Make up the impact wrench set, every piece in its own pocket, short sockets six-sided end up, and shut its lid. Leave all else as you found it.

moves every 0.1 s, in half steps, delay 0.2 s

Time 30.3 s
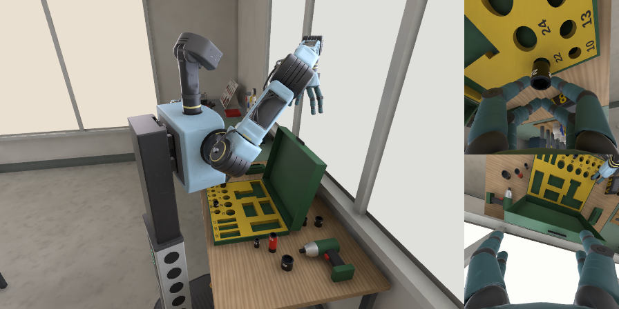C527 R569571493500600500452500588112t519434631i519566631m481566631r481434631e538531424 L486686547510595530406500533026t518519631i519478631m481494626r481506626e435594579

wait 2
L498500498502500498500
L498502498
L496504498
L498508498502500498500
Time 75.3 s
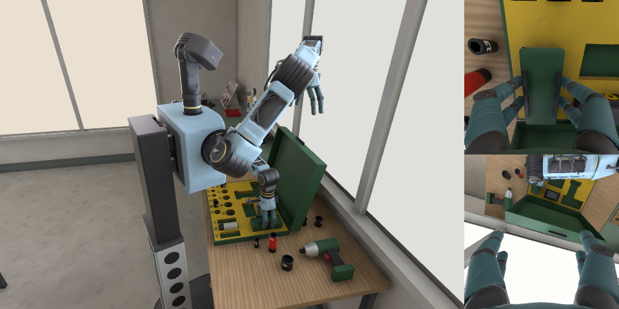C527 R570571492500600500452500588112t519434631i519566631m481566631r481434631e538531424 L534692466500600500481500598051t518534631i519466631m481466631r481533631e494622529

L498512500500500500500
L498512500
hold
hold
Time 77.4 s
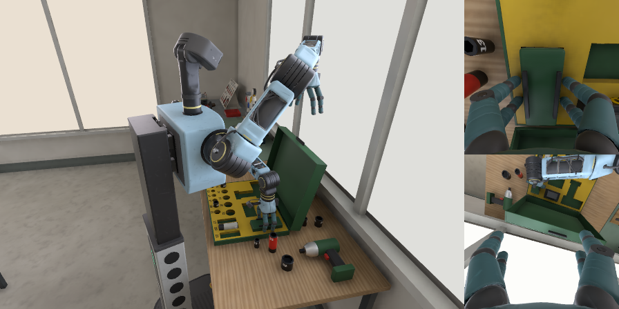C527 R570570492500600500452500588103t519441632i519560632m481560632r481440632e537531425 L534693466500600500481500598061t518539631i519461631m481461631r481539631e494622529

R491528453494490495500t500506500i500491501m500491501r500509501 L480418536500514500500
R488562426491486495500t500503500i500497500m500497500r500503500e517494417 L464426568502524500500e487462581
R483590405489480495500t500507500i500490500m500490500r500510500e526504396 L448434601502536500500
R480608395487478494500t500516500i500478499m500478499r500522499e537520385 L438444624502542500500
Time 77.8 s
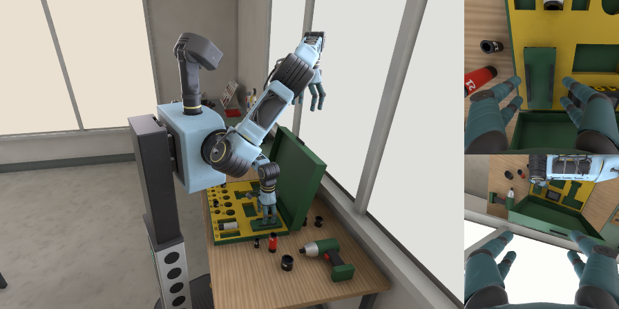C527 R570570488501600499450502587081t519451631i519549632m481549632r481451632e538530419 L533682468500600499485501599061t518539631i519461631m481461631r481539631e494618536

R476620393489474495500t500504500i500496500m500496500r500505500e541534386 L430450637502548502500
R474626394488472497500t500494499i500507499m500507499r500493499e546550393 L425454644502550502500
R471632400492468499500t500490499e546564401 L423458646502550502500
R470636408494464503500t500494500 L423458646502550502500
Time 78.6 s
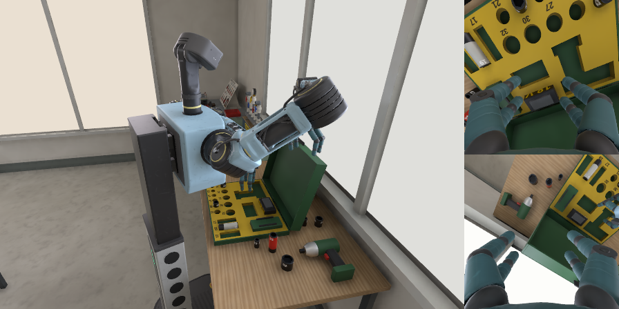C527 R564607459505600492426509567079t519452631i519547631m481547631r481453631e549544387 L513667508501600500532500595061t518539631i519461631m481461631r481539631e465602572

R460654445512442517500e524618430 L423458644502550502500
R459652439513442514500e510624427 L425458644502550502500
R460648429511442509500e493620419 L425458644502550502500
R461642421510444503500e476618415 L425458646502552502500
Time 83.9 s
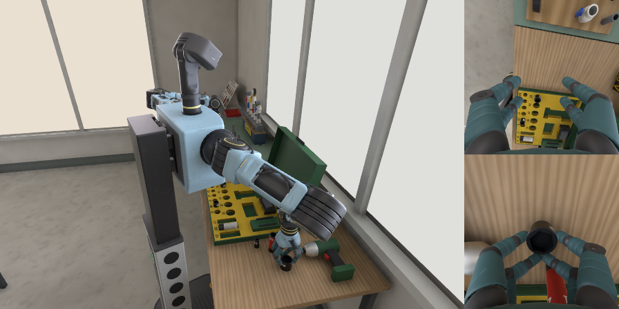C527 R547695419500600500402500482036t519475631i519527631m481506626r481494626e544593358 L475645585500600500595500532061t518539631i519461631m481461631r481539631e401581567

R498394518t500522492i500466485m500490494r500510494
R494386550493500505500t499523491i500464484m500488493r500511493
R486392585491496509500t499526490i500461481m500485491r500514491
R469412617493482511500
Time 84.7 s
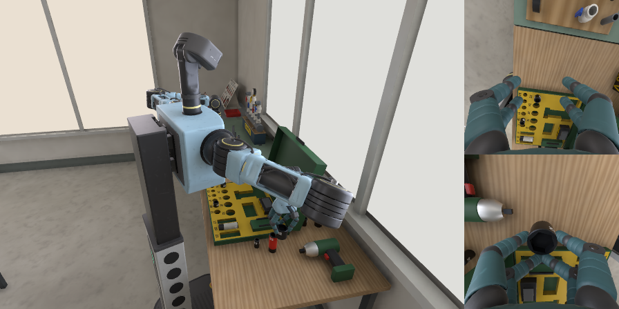C527 R541670440494600496405493469035t518475631i519527631m481506625r481495625e553590370 L475645585500600500595500532061t518539631i519461631m481461631r481539631e401581568

R384508636526416501500e549532655
R380514633526420499500e534536663
R378518631525426497500e517542669
R375520627519444494500e498546679
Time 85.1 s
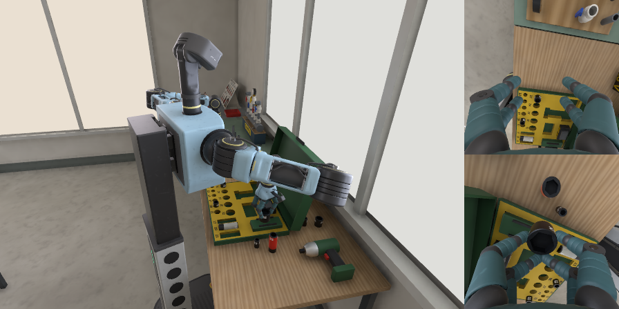C527 R525670461493600504426497433035t518475631i519527631m481506625r481495625e562595393 L475645585500600500595500532061t518539631i519461631m481461631r481539631e401581567

R373520622511464493500e475552686
R370524614499500492500e448560689
R372528602487534492500e425566681
R390536580485548494500e417564646
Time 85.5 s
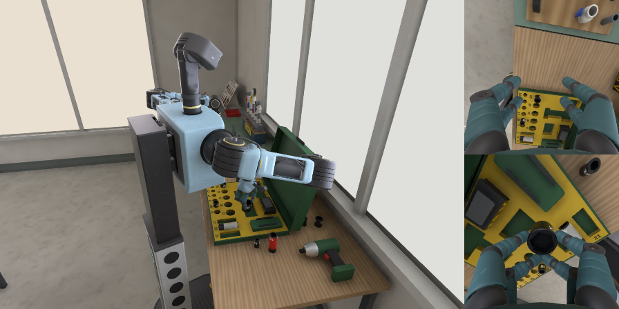C527 R507674480495600508443504418035t518475631i519527631m481506625r481495625e561603421 L475646585500600500595500532061t518539631i519461631m481461631r481539631e401581567

R415542555485546494500e426554604
R448554530491532495500
R474558513496518498500
R492548503
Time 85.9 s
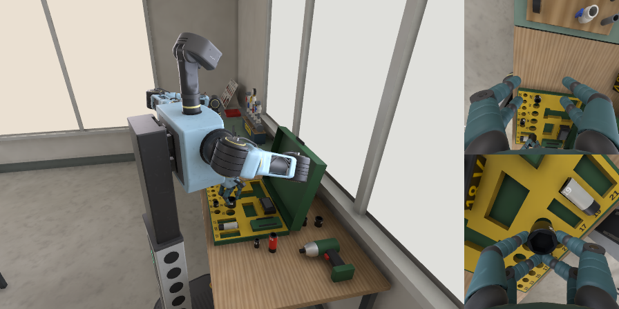C527 R492681491499600500426499432035t518475631i519527631m481506625r481495625e549611440 L475646585500600500595500532061t518539631i519461631m481461631r481539631e401581567

hold
hold
R498502498
hold
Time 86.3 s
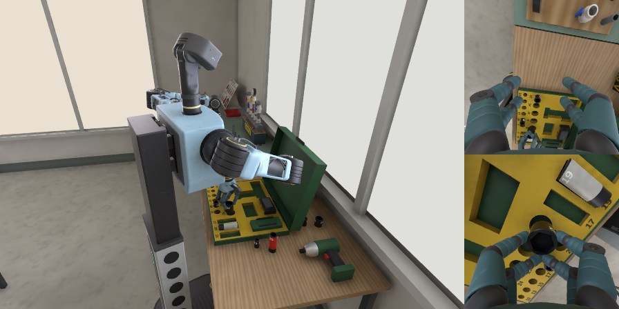C527 R491687491499600500424499435035t518475631i519527631m481506625r481495625e547615441 L475645585500600500595500532061t518539631i519461631m481461631r481539631e401581567

hold
R507496491504500502500
R514496485509500505500
R516496486
hold
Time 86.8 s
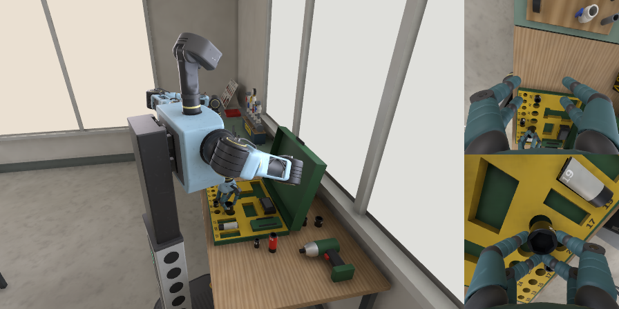C527 R492687491499600500424499435035t518475631i519527631m481506625r481495625e548615440 L475646585500600500595500532061t518539631i519461631m481461631r481539631e401581567

hold
hold
hold
hold
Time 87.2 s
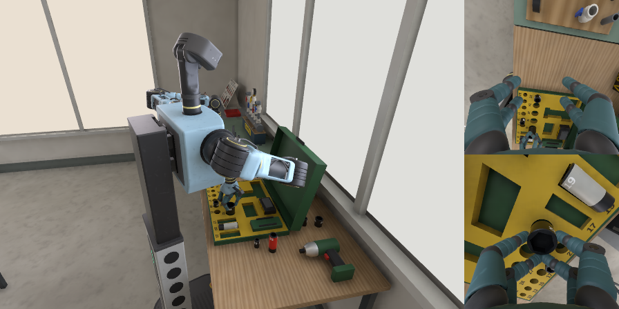C527 R493687490497600504424500435035t518475631i519527631m481506625r481495625e550614437 L475645585500600500595500532061t518539631i519461631m481461631r481539631e401581567

hold
hold
R498496496
R498496496
hold
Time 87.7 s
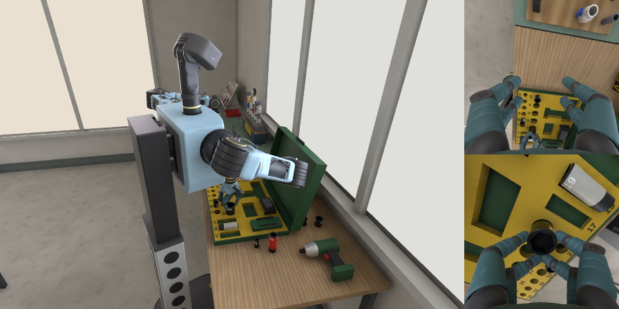C527 R493687490497600504424500435035t518475631i519527631m481506625r481495625e550614437 L475646585500600500595500532061t518539631i519461631m481461631r481539631e401581567

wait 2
R500502498
R500506498
R500510498
R498510498
R498510498
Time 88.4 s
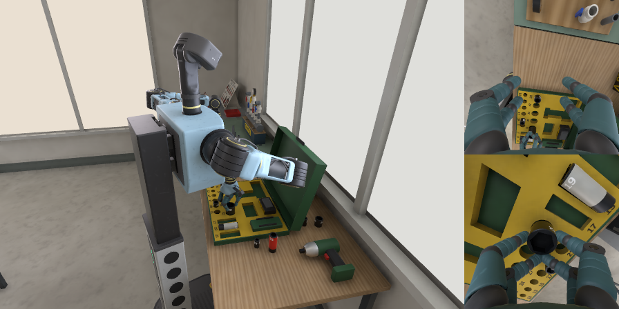C527 R493688490497600504424500435035t518475631i519527631m481506625r481495625e549615437 L475646585500600500595500532061t518539631i519461631m481461631r481539631e401581567

R498510496
R500510496
R500510496
R500510498
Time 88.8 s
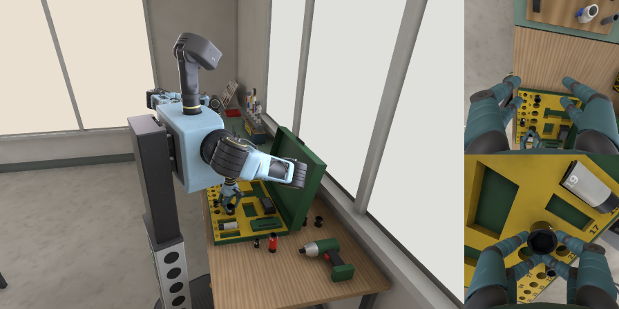C527 R493690490497600504424500435035t518475631i519527631m481506625r481495625e549616437 L475646585500600500595500532061t518539631i519461631m481461631r481539631e401581567

R500512498
R498512498
R498510498
R498506498
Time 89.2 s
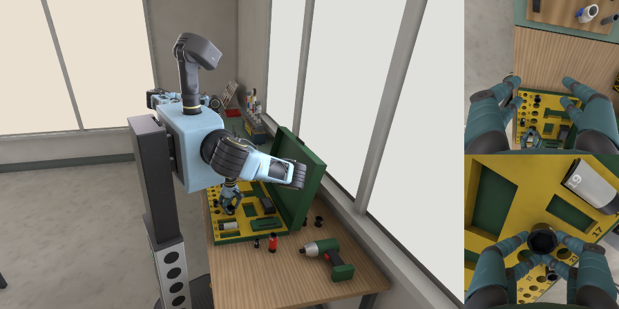C527 R494692490497600504424500435035t518475631i519527631m481506625r481495625e548616437 L475646585500600500595500532061t518539631i519461631m481461631r481539631e401581567

Rt500525490i499460480
hold
hold
R500500498t500513496i499478493m500492496r500507496
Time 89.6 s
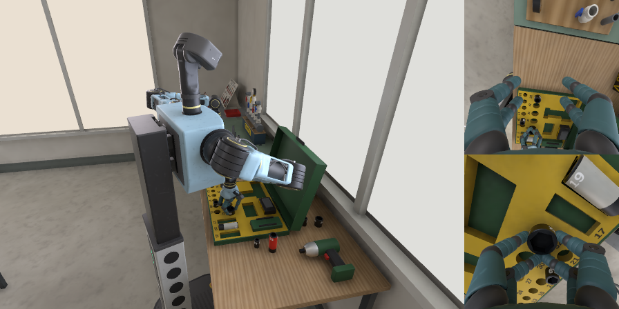C527 R493693490497600504424500435035t518475630i519527631m481506625r481495625e548617437 L475646585500600500595500532061t518539631i519461631m481461631r481539631e401581567

Rt499500500i500501500m500501500r500501500
Rt500498500i500502500m500502500r500498500
Rt500496500i500504500m500504500r500496500
R500500496t500491500i500508500m500517503r500483503
Rt500491501i500508500m500524505r500479505
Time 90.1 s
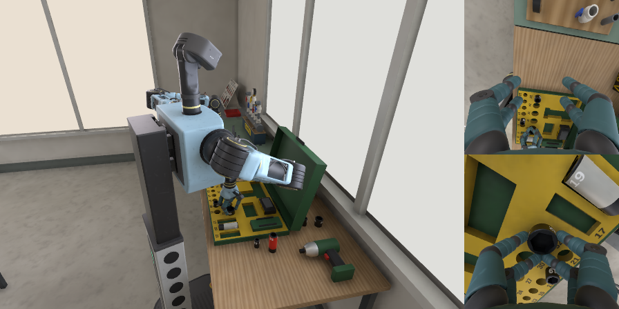C527 R493693490497600504424500435041t518472631i519530631m481508626r481492625e548617437 L475646585500600500595500532061t518539631i519461631m481461631r481539631e401581567

Rt500497500i500504500m500525504r500481504
Ri500498500m500513503r500487503
Rm500505501
Rr500496501
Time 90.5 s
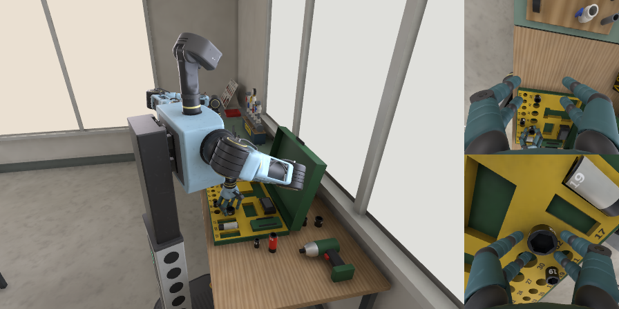C527 R494693490497600504424500435053t518466631i519536631m481532630r481472630e548617437 L475645585500600500595500532061t518539631i519461631m481461631r481539631e401581567

hold
Rr500498500
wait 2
R498474498t500491500i500509500m500509500r500491500
R500444496500500502500r500491500
R500402498
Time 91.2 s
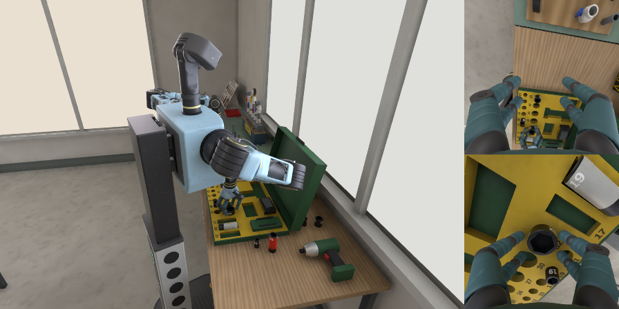C527 R493693490497600504424500435053t518465631i519534631m481534631r481466631e548617437 L475646585500600500595500532061t518539631i519461631m481461631r481539631e401581567

R500374496
R501370488500508504500
R505386474499516506500e530456481
R512424449496534514500e534476446
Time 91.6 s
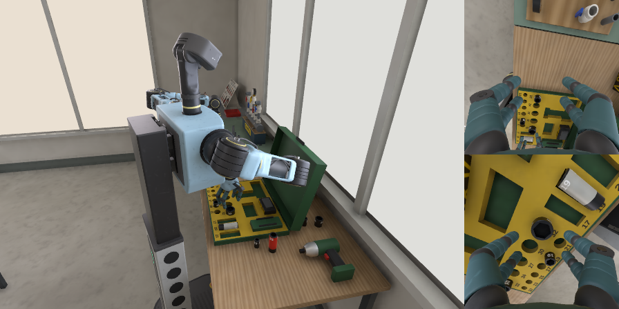C527 R494677490496600504423499436067t518458631i519542631m481541631r481459631e552611436 L475646585500600500595500532061t518539631i519461631m481461631r481539631e401581567

R521458426496552520500
R533488403493570527500
R545502388492582533500
R558508384488588537500
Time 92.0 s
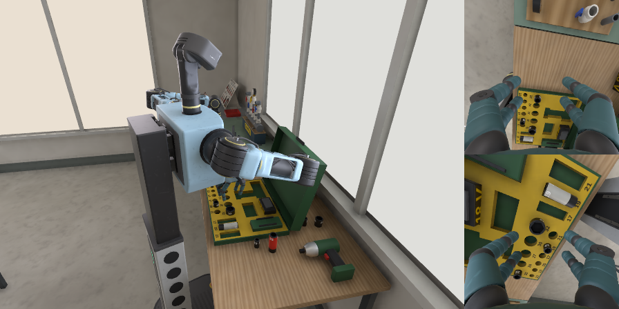C527 R496667481488599505411492454068t518458631i519542631m481542631r481459631e557608425 L475646585501600500595499532061t518539631i519461631m481461631r481539631e401581567

R568506383484590538500
R578502384477588540500
R581498386473588539500
R587496391469586541500
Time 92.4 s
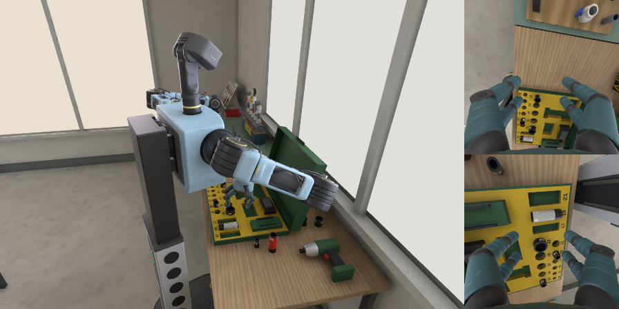C527 R505668464471596507404471499068t518458631i519542631m481542631r481459631e559608393 L475645585501600500595499532061t518539631i519461631m481461631r481539631e401581567

R590496398465584540500
R595496406459582540500
R598496415451578539500
R601498429444574536500
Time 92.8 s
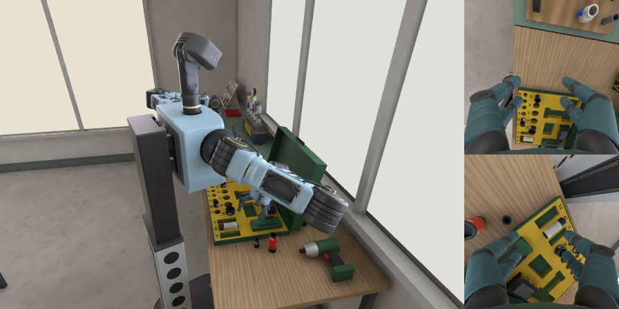C527 R519668448455589508422457546068t518458631i519542631m481542631r481459631e551600370 L475645585501600500595499532061t518539631i519461631m481461631r481539631e401581567

R601500441438568533500e506486503
R603502457430564530500
R602506471424556528500
R595516481427548524500
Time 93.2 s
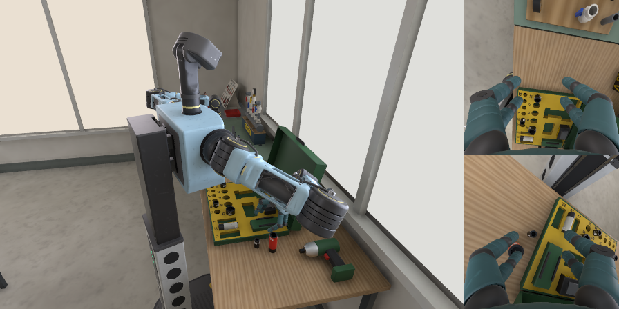C527 R534667438441581502455465582068t518458631i519542631m481542631r481459631e550597367 L475645585500600500595499532061t518539631i519461631m481461631r481539631e401581567

R584530487433540519500
R559554493450528510500
R537576496467516504500
R514586498
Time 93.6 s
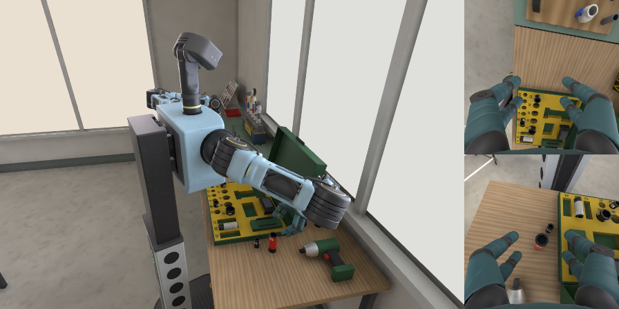C527 R547671435431571490479493598068t518458631i519542631m481542631r481459631e555600377 L475645585500600500595500532061t518539631i519461631m481461631r481539631e401581567

R504584498
R500560498
R498536498
hold
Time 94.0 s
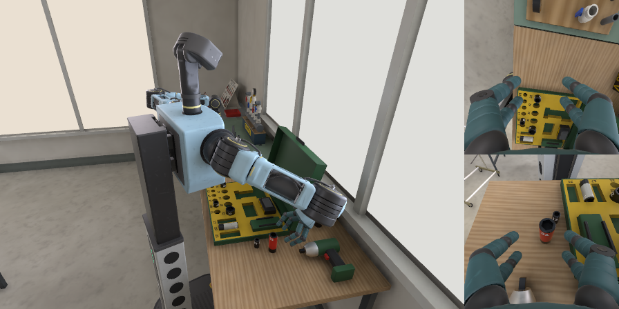C527 R549683435429570487482500598068t518458631i519542631m481542631r481459631e556606384 L475645585500600500595499532061t518539631i519461631m481461631r481539631e401581567

hold
hold
hold
hold
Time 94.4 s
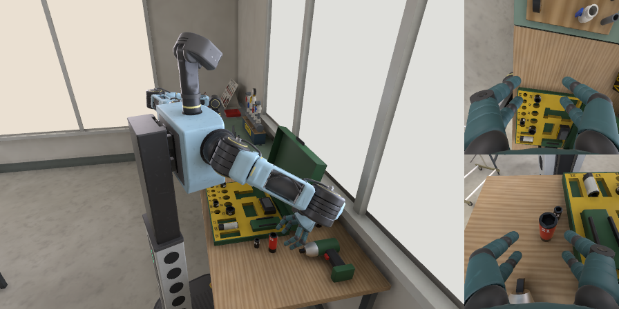C527 R549685435430570487482500598068t518458631i519542631m481542631r481459631e556607384 L475645585500600500595500532061t518539631i519461631m481461631r481539631e401581567

hold
hold
R500500500
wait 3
R486512498500524500500t500507500i500494500m500494500r500506500
R474526499500544500500t500502500i500498500m500498500r500502500
R462540498500550500500t500508500i500488499m500487499r500513499
R458546499502540500500i500496500m500495500r500505500
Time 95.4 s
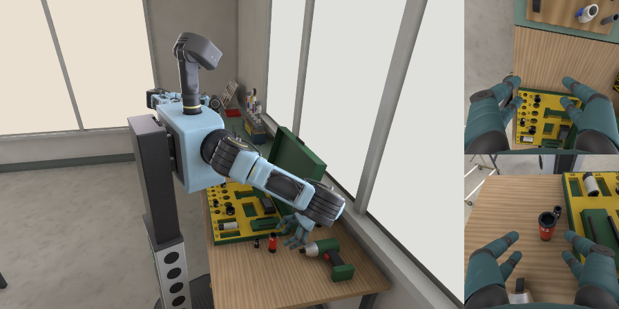C527 R549686435430570490486500599062t518461631i519540631m481540631r481461631e555607382 L475646585500600500595500532061t518539631i519461631m481461631r481539631e401581567

R462542500502524500500i500495500m500495500r500505500
R470534501t500505500i500496500m500496500r500503500
R480522500t500508499i500486498m500487498r500513498
Rt500503500i500497500m500497500r500502500
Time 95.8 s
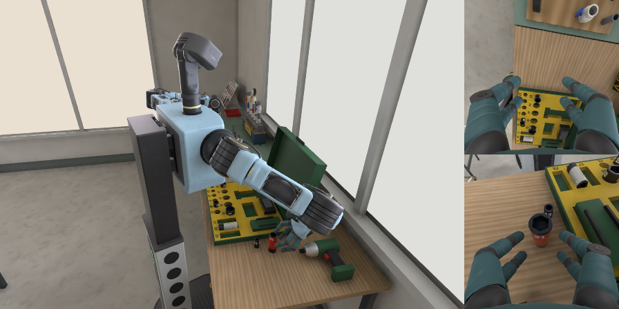C527 R543693436429570505507500600051t518467631i519534631m481533631r481468631e553609378 L475645585500600500595499532061t518539631i519461631m481461631r481539631e401581567

Rt500508499i500488498m500489498r500512498
Rt500498501i500504501m500504501r500496501
hold
Ri500506501
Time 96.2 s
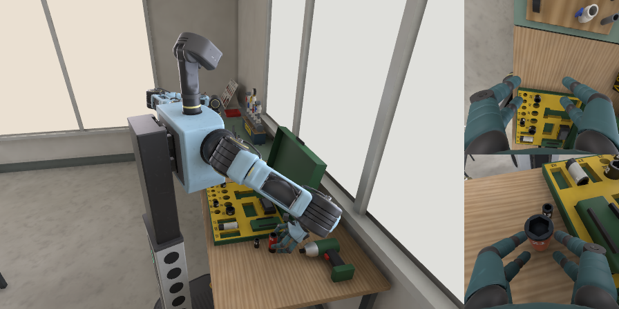C527 R541695436429570506508500600033t518474630i519524630m481524630r481476630e552610378 L475645585500600500595500532061t518539631i519461631m481461631r481539631e401581567

Rt500506500i500494500m500495501r500505501
Rt500512500i500488500m500489500r500511500
Rt500512500m500488500r500512500
Rt500505498i500492497m500492497r500508497
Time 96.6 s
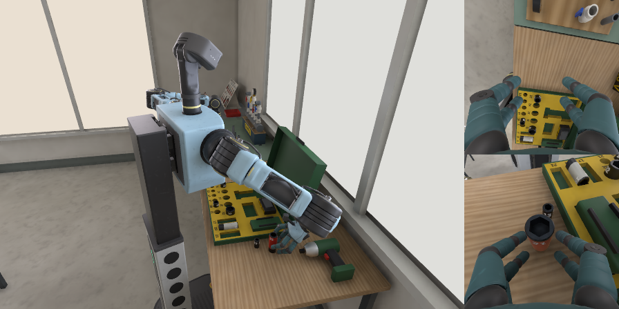C527 R541695436429570506508500600035t518474631i519526631m481526631r481474631e552610378 L475645585500600500595500532061t518539631i519461631m481461631r481539631e401581567

Rt500513494i500479491m500482492r500518492
Rt500521490i500468483m500473485r500527485
Rt501522490i500468483
Ri500467482
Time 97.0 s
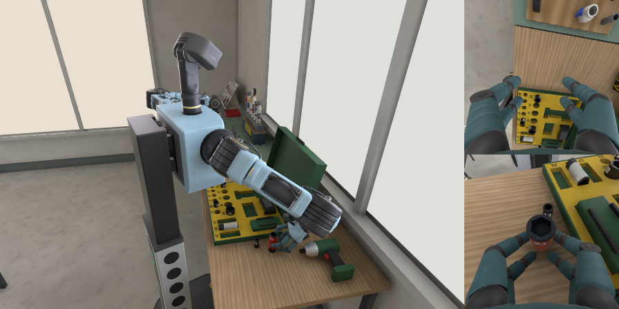C527 R541695436429570506508500600026t518479630i519521631m481510627r481490627e552610378 L475645585500600500595500532061t518539631i519461631m481461631r481539631e401581567

Rt500518493i500470485m500488494r500512494
Rt500512496i500479491m500497499r500503499
Rt500507498i500485495m500503502r500497502
hold
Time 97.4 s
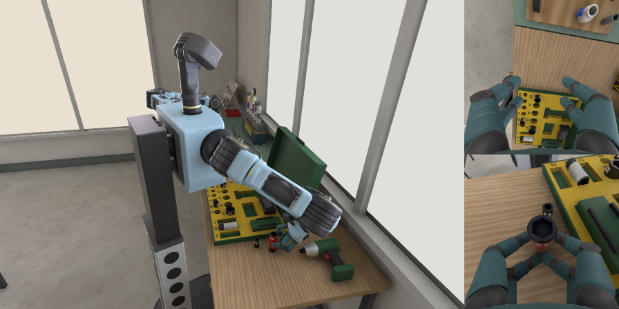C527 R541695436429570506508500600025t519479630i519521630m481506625r481494625e552610378 L475645585500600500595500532061t518539631i519461631m481461631r481539631e401581567

hold
R498474500
R498446500
R498412500
